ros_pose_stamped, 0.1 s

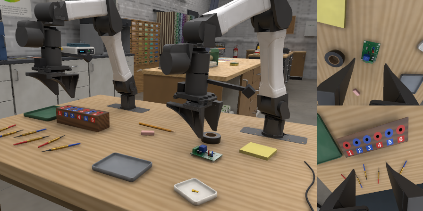R 398 -293 121, 4 0 -100, 1 100 1, 75. L 343 182 72, -2 -3 -100, 99 -12 -1, 70. Camera 961 411 293, -83 -51 -24, -53 85 2
right_pose: {position: {x: 0.3976, y: -0.2933, z: 0.1209}, orientation: {x: 0.006, y: 1.000, z: 0.002, w: 0.022}}
right_gripper: {position: 0.0750}
left_pose: {position: {x: 0.3428, y: 0.1823, z: 0.0725}, orientation: {x: 0.749, y: 0.662, z: -0.015, w: 0.004}}
left_gripper: {position: 0.0701}

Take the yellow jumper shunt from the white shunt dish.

left_pose: {position: {x: 0.3624, y: 0.1842, z: 0.0728}, orientation: {x: 0.741, y: 0.672, z: -0.014, w: 0.007}}
left_gripper: {position: 0.0542}
